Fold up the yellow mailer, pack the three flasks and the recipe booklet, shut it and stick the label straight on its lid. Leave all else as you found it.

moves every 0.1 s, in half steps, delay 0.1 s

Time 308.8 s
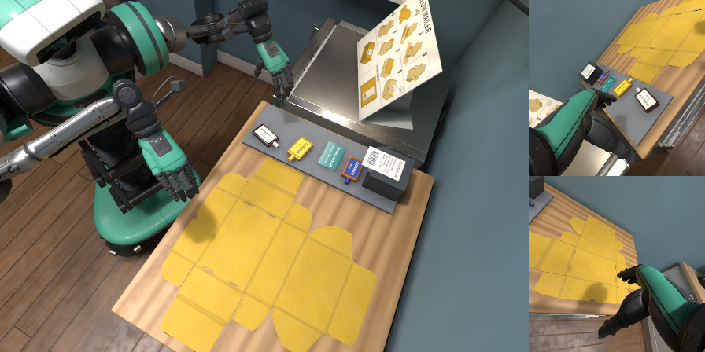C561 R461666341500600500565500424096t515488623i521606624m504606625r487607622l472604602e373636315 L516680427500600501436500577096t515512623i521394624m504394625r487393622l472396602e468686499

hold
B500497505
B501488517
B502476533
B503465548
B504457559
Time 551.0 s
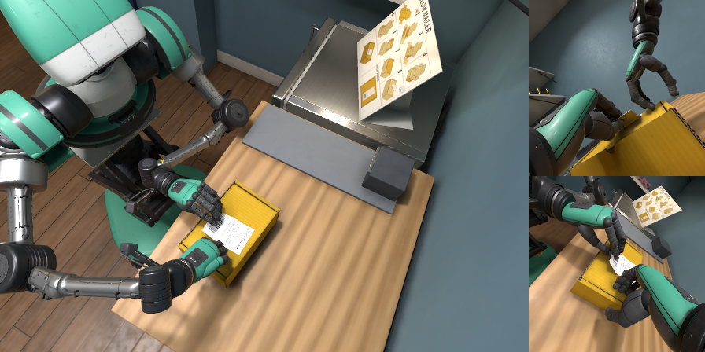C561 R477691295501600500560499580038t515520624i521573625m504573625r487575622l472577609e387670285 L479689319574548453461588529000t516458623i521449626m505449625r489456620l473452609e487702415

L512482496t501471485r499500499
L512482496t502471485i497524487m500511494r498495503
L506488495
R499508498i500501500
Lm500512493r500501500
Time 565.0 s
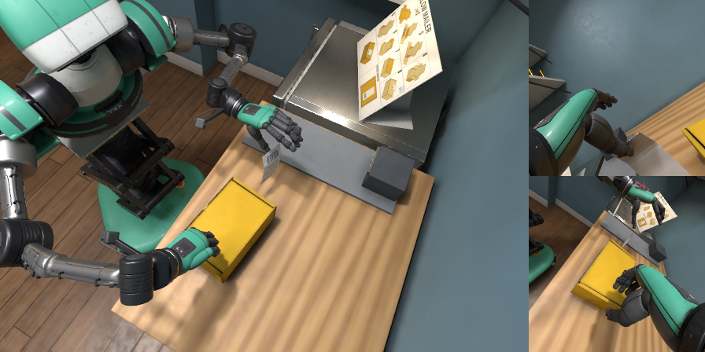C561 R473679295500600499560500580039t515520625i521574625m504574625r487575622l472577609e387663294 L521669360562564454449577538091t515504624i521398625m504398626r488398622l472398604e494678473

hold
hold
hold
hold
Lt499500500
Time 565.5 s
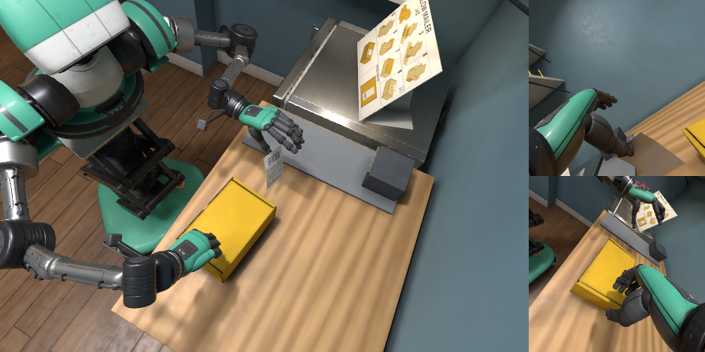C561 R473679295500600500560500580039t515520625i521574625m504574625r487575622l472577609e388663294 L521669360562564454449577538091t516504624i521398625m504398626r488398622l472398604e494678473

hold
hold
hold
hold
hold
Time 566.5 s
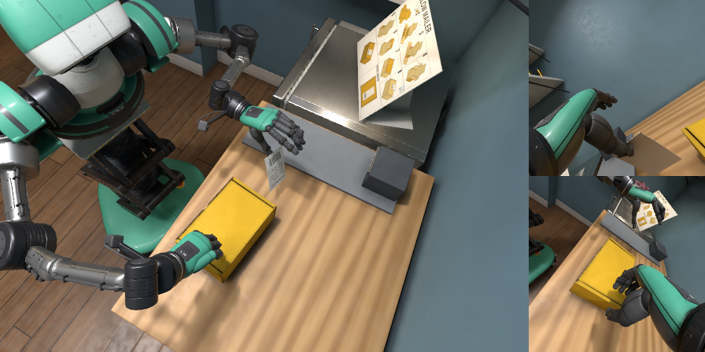C561 R473679295500600500560500580039t515520625i521574625m504574625r487575622l472577609e388663294 L522670359561564454448577538091t515504624i521398625m504398626r488398622l472398604e494678473

hold
hold
hold
L496496495t500498501i500501500m500502500r500503500l500502501
L492492493t500500501i500503500m500504500r500505500l500504502
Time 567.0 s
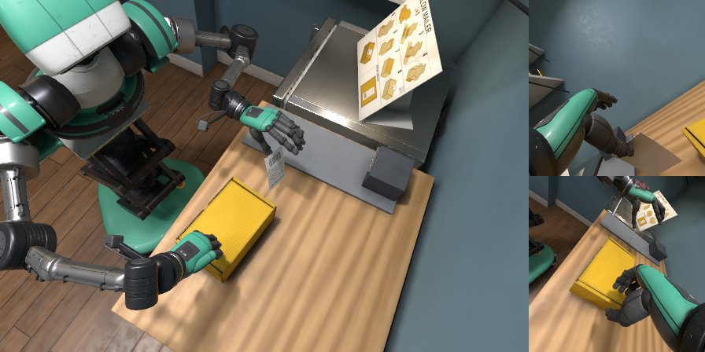C561 R473679295500600500560500580039t515520625i521574625m504574625r487575622l472577609e388663294 L522670359561564454448577538091t515504624i521398625m504398626r488398622l472398604e494678473

L491490492t500501500i500504500r500505500
L490490490t500503500i500504500m500504500r500505500l500504502
L492490489t500503499i500504500m500504500r500505500l500501501
L493490490i500504500m500504500r500505500l500503501
L491492492i500504500m500504500r500505500l500504502
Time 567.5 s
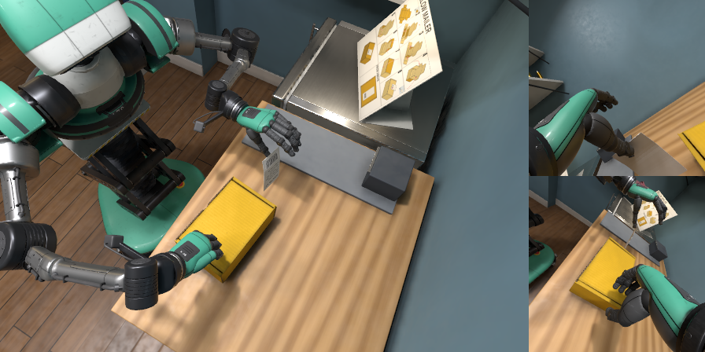C561 R473679295500600500560500580039t515520625i521574625m504574625r487575622l472577609e388663294 L520667357561564454448577538087t515506625i521404626m504404626r488405621l472403606e495678469

R502500499 L490492490i500506500m500507500r500505500l500505502
R511500494495500504500 L489490488i500504500m500505500r500505500l500505502
R519502488490500507500 L489492488i500505500m500506500r500505500
R525502486487500510500 L488492487m500505500r500505500l500505501
R525502486487502510500 L482494483502498499500i500506500m500505500r500505500
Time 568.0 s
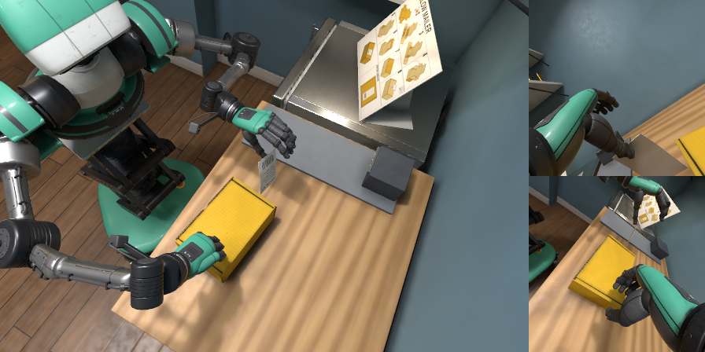C561 R475679293497600496560505580039t515520625i521574625m504574625r487575622l472577609e391661296 L517665354562564454448577538081t515507624i521411626m504412626r488413621l473411609e496679465

R525500486487502510500 L474496475i500509500m500505500r500505500l500502500
R522502486488500507500 L463500468502496496500i500505500m500505500r500505500l500503499
R514502492492500503500 L457504462502494496500i500504500m500505500r500505500e501508434
R503500498 L452508459502494496500i500505500m500505500r500505500l499503500e499506428
L450506457502494496500m500506500r500504500l499505500e494506425
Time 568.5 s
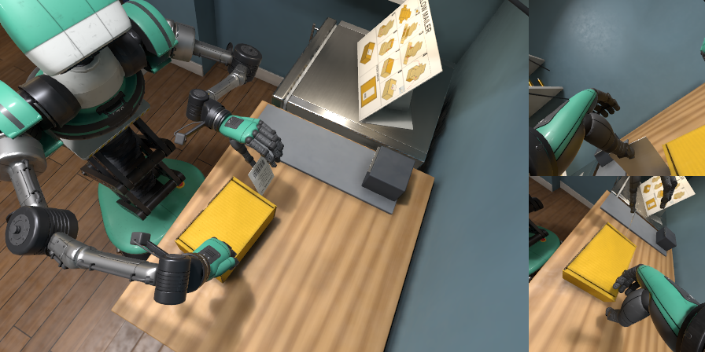C561 R481680290490599487559517579039t515520625i521574625m504574625r487575622l472577609e400656300 L511665348564564457449577538073t515507624i521419626m504419626r488420621l473416609e497681452

L450506457504494495500t500495501i500502499m500501499r500504500l500507500e489506426
L450508457504494495500t500481503i500506499m500502499e485504426
L450508457502494496500t500474502i500509498m500503498e482502429
L450506457502494496500t501467499i500513497m500507498
L452506459502494496500t501475498i500510498
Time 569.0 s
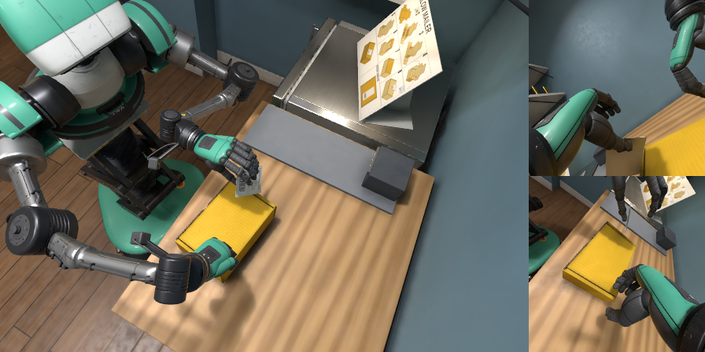C561 R481680290490599486560517578039t515520625i521574625m504574625r487575622l472577609e400656300 L496667335569562462450579537050t515492627i521429625m504425624r488426622l473424609e494682432

L452508459501494494500t501484498i500506499
L452508459501494494500t500501501i500499501m500499501
L450506457504494495500t498514501i500496503m500503503r500507500l500507500e468490437
L456506461502494496500t498506499m500503502e467488442
L472504476502496499500t499502498
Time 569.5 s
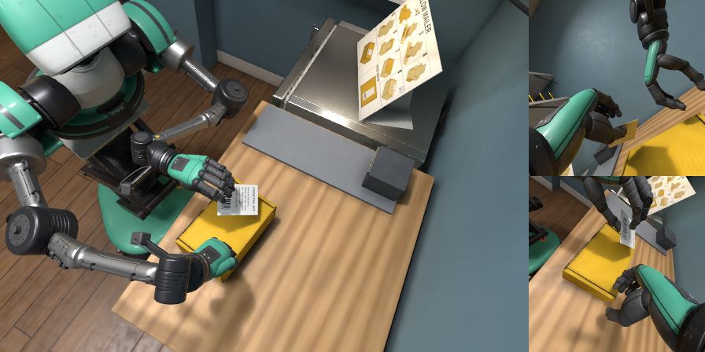C561 R481680290490599486560517578039t515520625i521574625m504574625r487575622l472577609e400656300 L483669324574559468452580535025t516473626i521436624m504430624r488427622l473426609e486682414

Lt500497498
Lt500498499
L501498502t500498499
hold
hold
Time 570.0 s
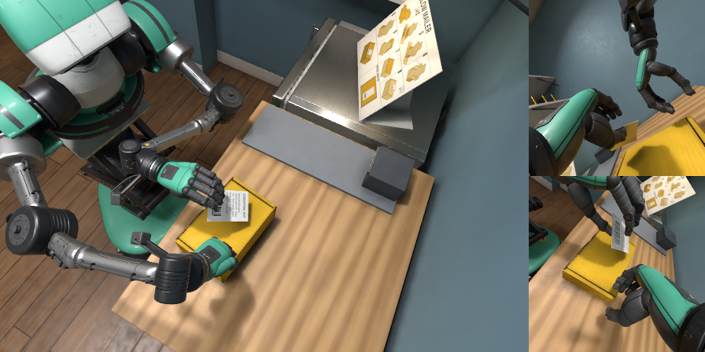C561 R481680290490599486560517579039t515520625i521574625m504574625r487575622l472577609e400656300 L480669321575559470451580535025t515474624i521434626m504433625r488433621l473431609e483681409

hold
hold
Lt500500501
hold
hold
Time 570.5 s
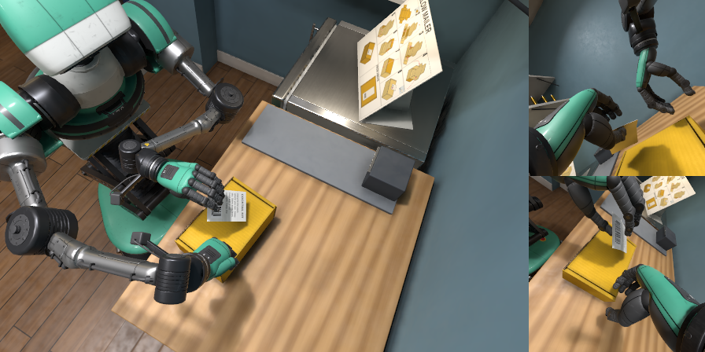C561 R481680290490599486560517579039t515520625i521574625m504574625r487575622l472577609e400656300 L480669321575559470451580535024t515473623i521434626m504433625r488433621l473431609e483681409

hold
hold
L498498501499502498500
L500492503496508501500
L502488503492516503500
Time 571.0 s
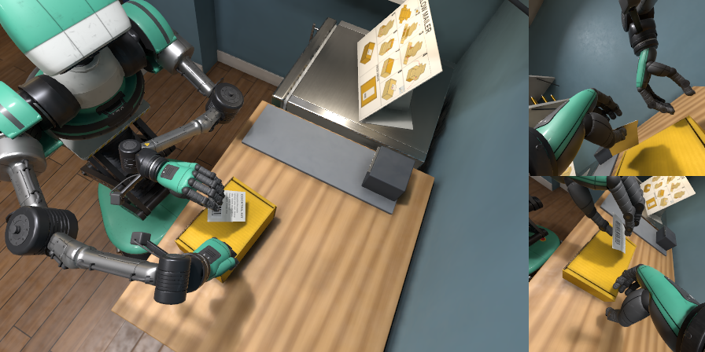C561 R481680290490599486560517578039t515520625i521574625m504574625r487575622l472577609e400656300 L480669321575559469452580535024t515473624i521434626m504433625r488433621l473431609e483681410

L504490505488520504500
L502498503488522504500
L502502503488524504500
L502502503487524502500
L504502505488522504500e519506546
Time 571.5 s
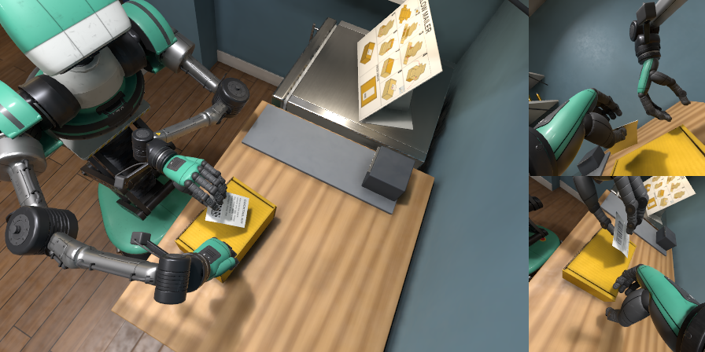C561 R481680290490599486560517579039t515520625i521574625m504574625r487575622l472577609e400656300 L480668321566557451455582536024t515473624i521434626m504433625r488433621l473431609e487684419

L504502505488522504500
L504502502488522504500t500500501
L504504502488522504500
L505504504488522504500
L505504504488522504500
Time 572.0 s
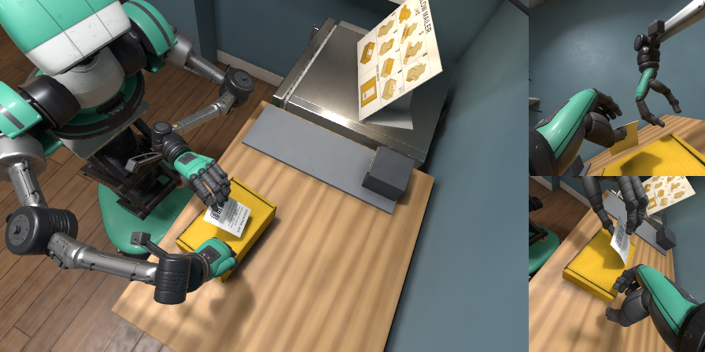C561 R481680290490599486560517579039t515520625i521574625m504574625r487575622l472577609e400656300 L480669321551553432460584535025t515473625i521434626m504433625r488433621l473431609e492687431

L504504502488522504500e509500546
L504502502487522502500t501500499
L504502502485522504500
L504504502488522504500
L504502502494514502500
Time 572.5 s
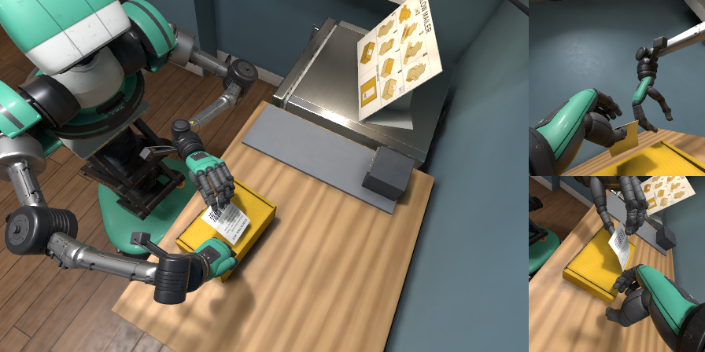C561 R481680290490599486560517579039t515520625i521574625m504574625r487575622l472577609e400656300 L480669321534545417464587533024t515473624i521434626m504433625r488433621l473431609e493688443

hold
Lt499500500
hold
hold
hold
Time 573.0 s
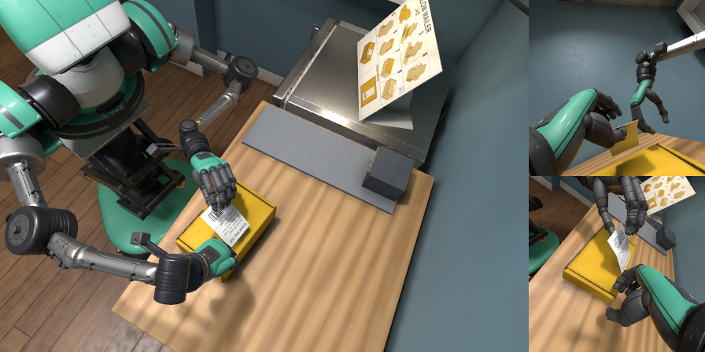C561 R481680290490599486560517579039t515520625i521574625m504574625r487575622l472577609e400656300 L481670321528544414465588533024t515473624i521434626m504433625r488433621l473431609e494688447

L498498501
hold
hold
hold
hold
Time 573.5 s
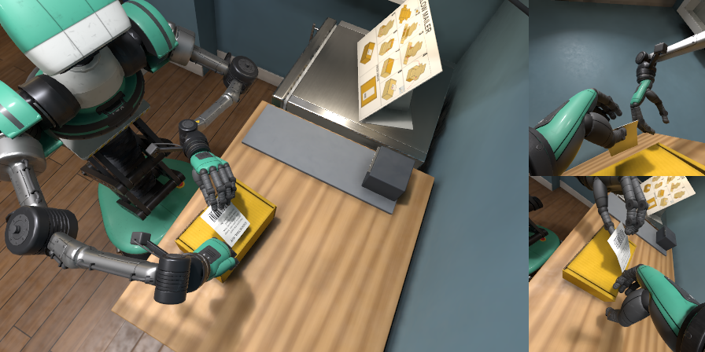C561 R481680290490599486560517579039t515520625i521574625m504574625r487575622l472577609e400656300 L481670321528544414465588533024t515473624i521434626m504433625r488433621l473431609e494688447

L500508500498500501500
L500518500
L500522500498500501500
L501524502498500501500e496510505
L500522503e496508505
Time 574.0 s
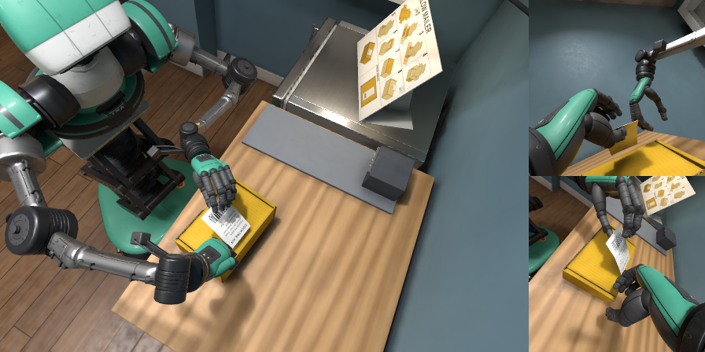C561 R481680290490599486560517579039t515520625i521574625m504574625r487575622l472577609e400656300 L481673321528543414464588532024t515473624i521434626m504433625r488433621l473431609e493690447

L495520504498500501500e495510506
L490520507e493512508
L489522508e493512508
L490520507t500501500
L492522506
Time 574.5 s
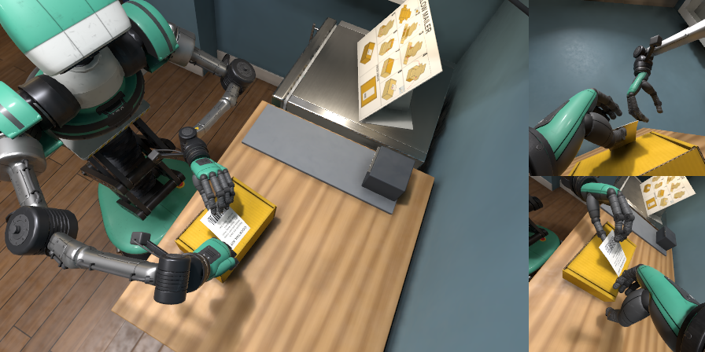C561 R481680290490599486560517578039t515520625i521574625m504574625r487575622l472577609e400656300 L479679322527542414463588531024t515473624i521434626m504433625r488433621l473431609e491693449

L492522506
L494524505
L495524504
L497522502t501499501
L497522502
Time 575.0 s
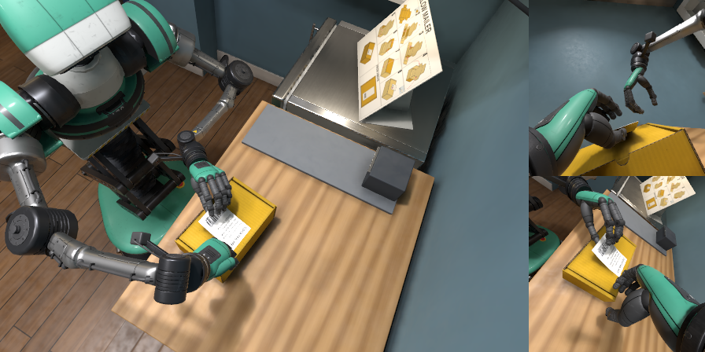C561 R481680290490599486560517578039t515520625i521574625m504574625r487575622l472577609e400656300 L477685324527542414463588531025t515474624i521434626m504433625r488433621l473431609e489696451

L497518502
L498512501
hold
Lt500500499
hold
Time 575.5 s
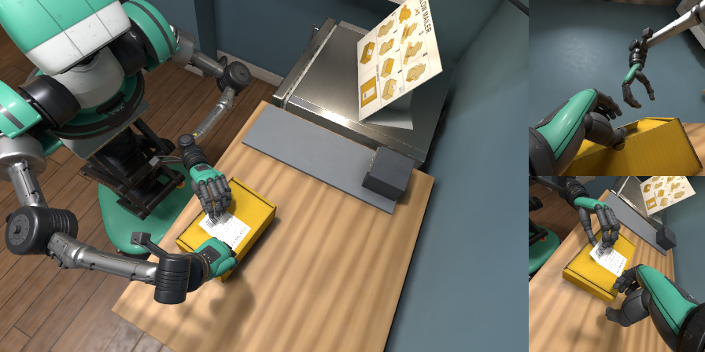C561 R481680290490599486560517579039t515520625i521574625m504574625r487575622l472577609e400656300 L477689324527542414463588531024t515473625i521434626m504433625r488433621l473431609e488698452

R504500505
R518506527
R533514550
R540518563
R540518563
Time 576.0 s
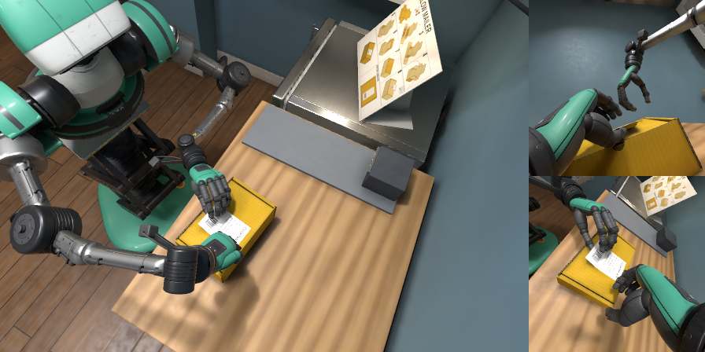C561 R484682295490599486560517578039t515520625i521574625m504574625r487575622l472577609e402657301 L477689324527542414463588532024t515473624i521434626m504433625r488433621l473431609e488698452

R532520549
R521524534
R512528519500500500500 Lt499500500
R504526509
R502516503
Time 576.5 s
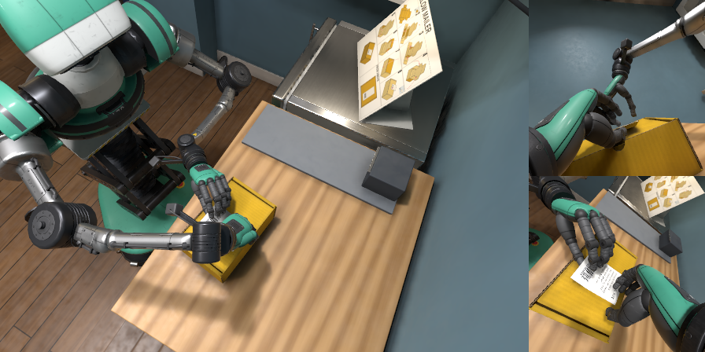C561 R492688307490598486560517578039t515520625i521574625m504574625r487575622l472577609e407661305 L477689324527542414463588531024t515473624i521434626m504433625r488433621l473431609e488698452

R500508500
R499496498
R496484501i501504501e496486495
R479482516i501502500 Le504494499
R462492529 L498498501499500498500
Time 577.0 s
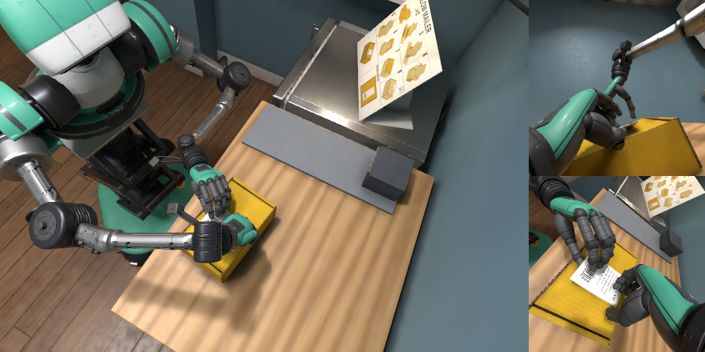C561 R492688307490599486559517579039t515520625i521574626m504574625r487575622l472577609e406660305 L477689324527543414463587532024t515473624i521434626m504433625r488433621l473431609e488698452

R468512521i500499500
R488526507
R500520500
hold
L497498502
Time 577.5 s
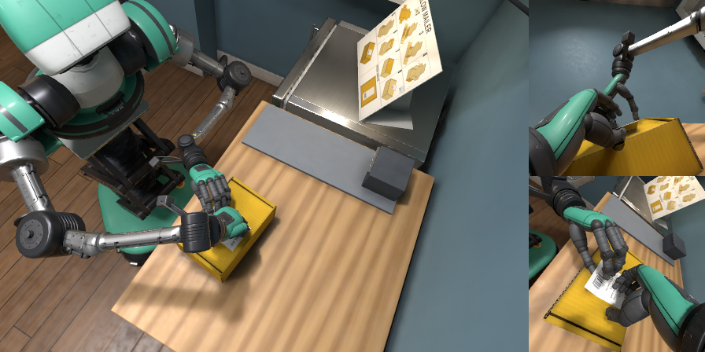C561 R487689312490599486559517579038t515520625i521572625m504573625r487575622l472577609e400663301 L477689324527542413464588531025t514473624i521434626m504433625r488433621l473431609e488698452

L492498506
Ri499503501 L490498507t501499500
L489498508
Rm500502501 L486498511
Ri499504500 L486496511t503499500
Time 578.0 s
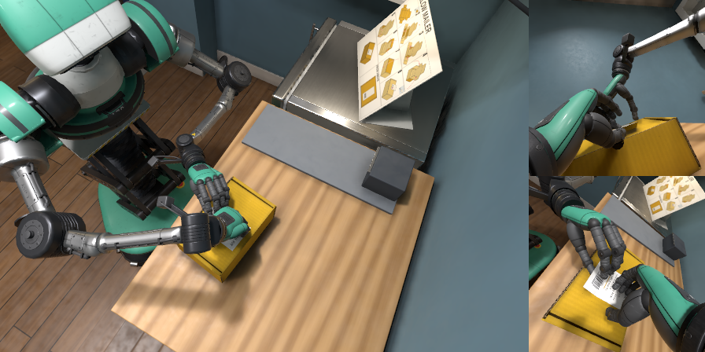C561 R487689312490599487559516579037t515520625i521572625m504573625r487575622l472577609e400664301 L476689325528542414464588531025t513474625i521434626m504433625r488433621l473431609e488698452

L490496507
Lt504498499
Ri500505501m500502501
hold
Lt503499500
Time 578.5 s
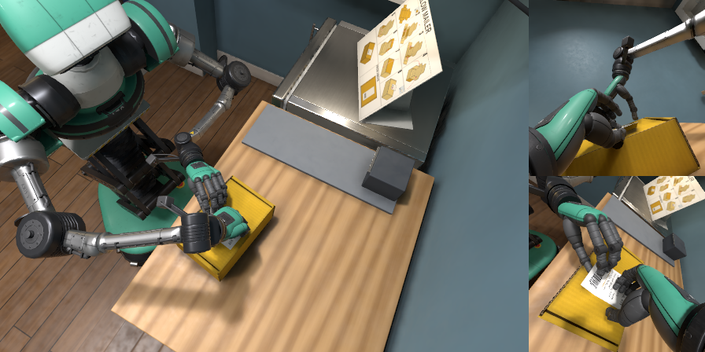C561 R487689312491599487559516579038t515520625i521572625m504573625r487575622l472577609e400664301 L474689326528542414464588531025t513473624i521434626m504433625r488433621l473431609e488699453

R500512497i500505501
R500516497i500506501 L498498501501500502500
L497500500505500506500t503499500
Rm500503502 L499500498508500511500
L503500498511500514500t499500500
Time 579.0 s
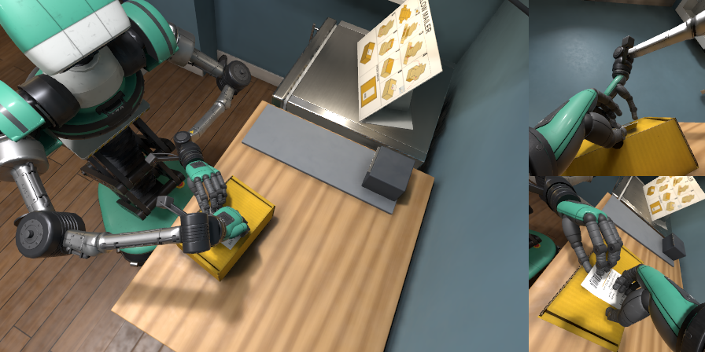C561 R486689312491599487559516579037t515520625i521572625m504573625r487575622l472577609e400664301 L474689327527543414462587532024t516473624i521434626m504433625r488433621l473431609e488698453

Ri501507501 L503500498511500514500t499500500
L503500498511500514500
Ri501508501m500504502 L503500498511500514500e511484492
L502500499510500513500
L500502500510500513500
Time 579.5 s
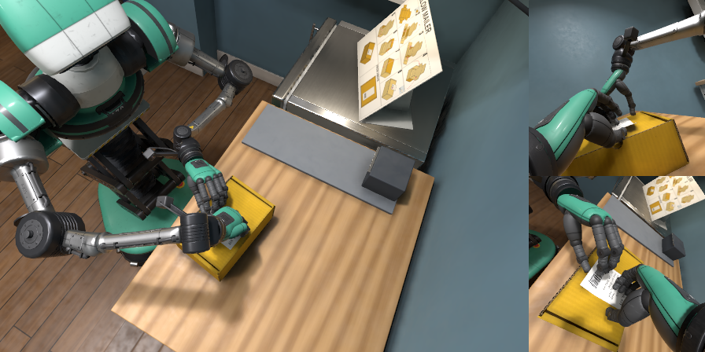C561 R487689312491599487560516579037t515520625i521572625m504573625r487575622l472577609e400664301 L474689326521555419451578540024t515473624i521434626m504433625r488433621l473431609e490696451

Ri501509501 L500500500511500514500
Rm499504502 L500500500512500513500
L502502499512500513500
L500502500510500513500
Ri500509501m499505502 L497502502
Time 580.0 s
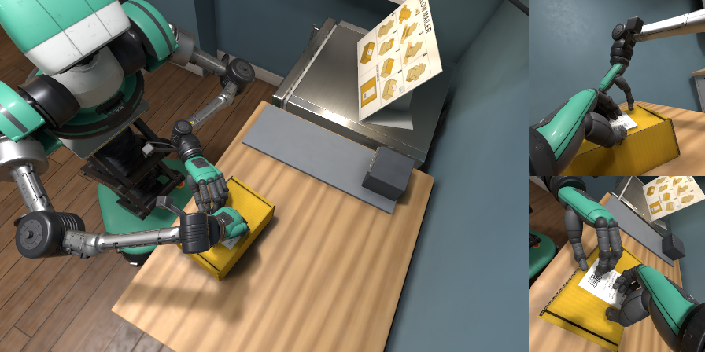C561 R486689312491599487560516579038t515520625i521573625m504573625r487575622l472577609e400664301 L473690327513565425442567547024t515473624i521434626m504433625r488433621l473431609e491693449

L494502505502500503500
L492502506
L492502506t499503500
L492502506
L494502505t499504501e502496503
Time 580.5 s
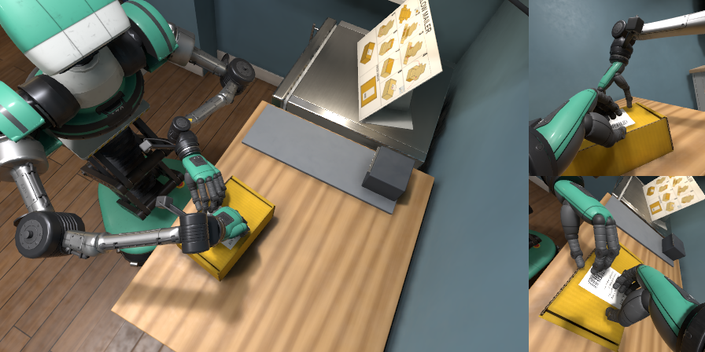C561 R486689312491599487560516579039t515520625i521574625m504574625r487575622l472577609e400664301 L471690329511567426440563549022t516470624i521434626m504433625r488433621l473431609e491693449

Rm500505502 L497502502
Ri501508501
Lt500499500
Rm500505501
hold
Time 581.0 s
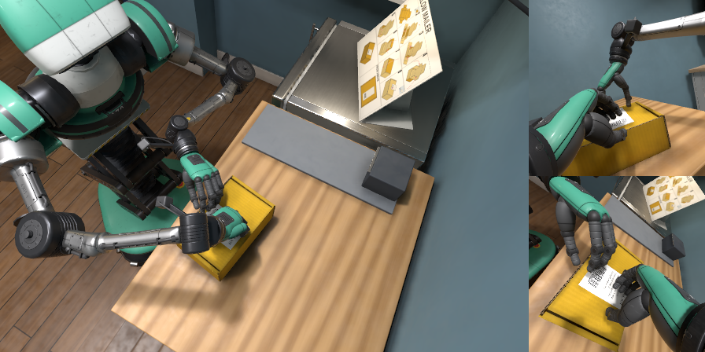C561 R486689312491599487560516579039t515520625i521574625m504574625r487575622l472577609e400664301 L470690329511567427440563549026t515474625i521434626m504433625r488433621l473431609e491693450

Ri500507501
L503502498
L505502496
hold
hold
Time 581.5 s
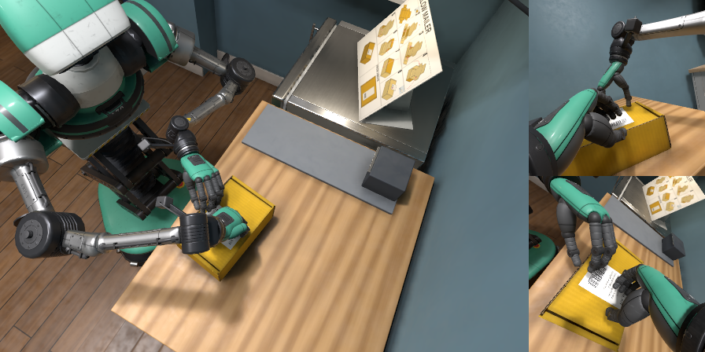C561 R486689312491599487560516579039t515520625i521574625m504574625r487575622l472577609e400664301 L470690329511567427440563549024t515473625i521434626m504433625r488433621l473431609e491693449

hold
Rm500503502 L503476510
L506454525t500502500i500497500m500498500r500498500l500498500
L524454535t500503500i500496500m500497500r500497500l500496500
R500514497 L542464539t500502500i500498500m500499500r500498500l500498500e517464552
R500500497i500506501 L549474538t500505500i500495500m500495500r500495500l500495500e513462560
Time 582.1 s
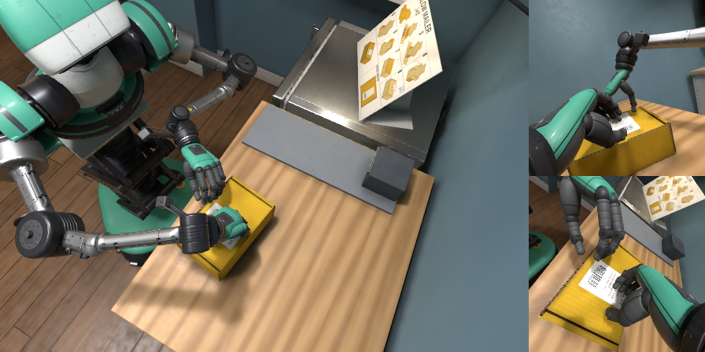C561 R486689312491599487560516579039t515520625i521574626m504574625r487575622l472577609e400664301 L472683334511567426440563549028t515474625i521432626m504431625r488431622l473429609e493689453

R497484502m501503501 L549478538t500502500i500498500m500498500r500498500l500498500e505466564
R474482519i500503500 L549478538t500507500i500493500m500493500r500493500l500493500e501466564
R454490535i500496499m500498499 L547480540t500502500i500499500m500499500r500499500l500499500e497466562
R463512528i500494499m499497499 L544482535500500497500t500506500i500494500m500494500r500494500l500494500e496466555
R487524510 L543482530504502495500t500501500i500499500m500499500r500499500l500499500e494468549
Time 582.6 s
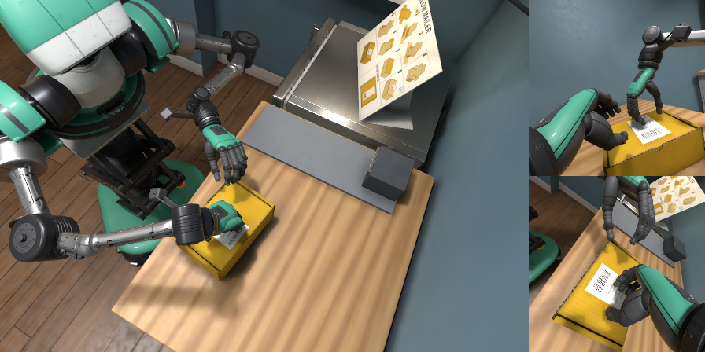C561 R481687315490599486559517579043t515520625i521579626m505577626r487575622l472577609e396664298 L486677344511567427440563549040t515480625i521425626m504425625r488425622l473423609e495679470

R500520500 L542486526506502495500t500507500i500494500m500494500r500494500l500494500e494470542
R502504499 L541488524505500494500t500502500i500499500m500499500r500499500l500499500e494472535
R500492497 L537488522507500492500t500507500i500494500m500494500r500494500l500494500
R497480500 L534488519508502491500t501501500i500499500m500499500r500499500l500499500
R478482517 L535488516508502491500t501506500i500494500m500494500r500493500l500494500
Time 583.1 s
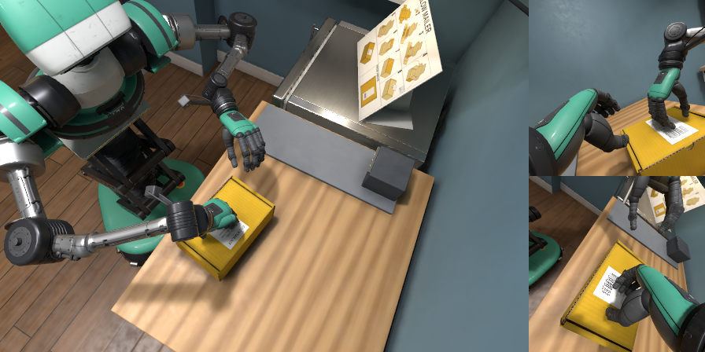C561 R480689317490599486559517579039t515520625i521574625m504574626r487575622l472577609e394666298 L497673352514570430444564553050t514486625i521421626m504421625r488421622l473418609e493671481

R460494533 L533490518508502491500t500502500i500498500m500498500r500498500l500499500
R470512523 L530490517508502491500t500507500i500493500m500493500r500493500l500494499
R488522507 L532490516510502490500t500502500i500498500m500498500r500498500l500499500
R498520501 L534492515510502490500t500507500i500493500m500493500r500493500l500497500
L535492516508502491500t500503500i500497500m500497500r500497500l500497499
